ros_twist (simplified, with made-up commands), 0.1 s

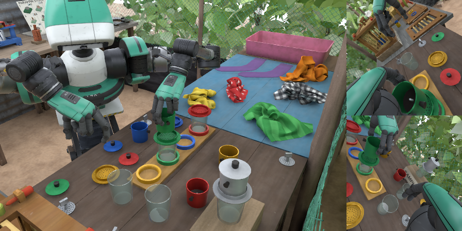R 563 -83 224, 0 0 -100, 51 86 0, 81, tips 15 -1 125, 24 95 126, 6 96 126, -10 40 66, -21 39 59. L 500 169 184, 1 0 -100, -56 83 0, 57, tips 15 -11 125, 24 -83 125, 6 -82 125, -10 -42 56, -22 -41 51. Base. Camera 1230 -140 649, -78 36 -51, 42 91 -1

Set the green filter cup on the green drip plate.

right_twist: {linear: {x: 0.000, y: 0.000, z: 0.000}, angular: {x: 0.00, y: 0.00, z: 0.00}}
right_gripper: {position: 0.082}
right_thumb: {thumb_x: 0.000, thumb_y: 0.000, thumb_z: 0.000}
right_index: {index_x: 0.000, index_y: 0.000, index_z: 0.000}
right_middle: {middle_x: 0.000, middle_y: 0.000, middle_z: 0.000}
right_ring: {ring_x: 0.000, ring_y: 0.000, ring_z: 0.000}
right_little: {little_x: 0.000, little_y: 0.000, little_z: 0.000}
left_twist: {linear: {x: 0.000, y: 0.000, z: 0.000}, angular: {x: 0.00, y: 0.00, z: 0.00}}
left_gripper: {position: 0.042}
left_thumb: {thumb_x: 0.000, thumb_y: 0.000, thumb_z: 0.000}
left_index: {index_x: 0.000, index_y: 0.000, index_z: 0.000}
left_middle: {middle_x: 0.000, middle_y: 0.000, middle_z: 0.000}
left_ring: {ring_x: 0.000, ring_y: 0.000, ring_z: 0.000}
left_little: {little_x: 0.000, little_y: 0.000, little_z: 0.000}
cmd_vel: {linear: {x: 0.000, y: 0.000}, angular: {z: 0.00}}
